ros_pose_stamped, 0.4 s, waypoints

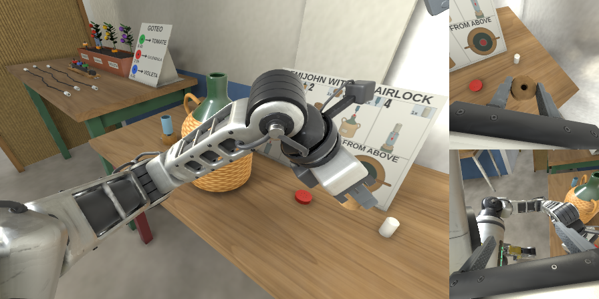R 219 8 443, -7 79 -61, 100 9 0, 110. L 425 -16 197, 43 -58 -69, -80 -60 0, 44. Base. Camera 117 44 431, 71 41 -56, 50 -87 0
right_pose: {position: {x: 0.2188, y: 0.0076, z: 0.4427}, orientation: {x: -0.606, y: -0.662, z: -0.297, w: 0.324}}
right_gripper: {position: 0.1100}
left_pose: {position: {x: 0.4246, y: -0.0164, z: 0.1968}, orientation: {x: 0.822, y: -0.413, z: 0.352, w: 0.175}}
left_gripper: {position: 0.0436}
base: {forward: 0.0000, left: 0.0000, turn_left: 0.000}

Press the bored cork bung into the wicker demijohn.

right_pose: {position: {x: 0.2188, y: 0.0077, z: 0.4427}, orientation: {x: -0.607, y: -0.662, z: -0.297, w: 0.324}}
left_pose: {position: {x: 0.4494, y: 0.1260, z: 0.2744}, orientation: {x: 0.863, y: -0.328, z: 0.359, w: 0.136}}
left_gripper: {position: 0.0336}
base: {forward: -0.0002, left: 0.0000, turn_left: 0.000}
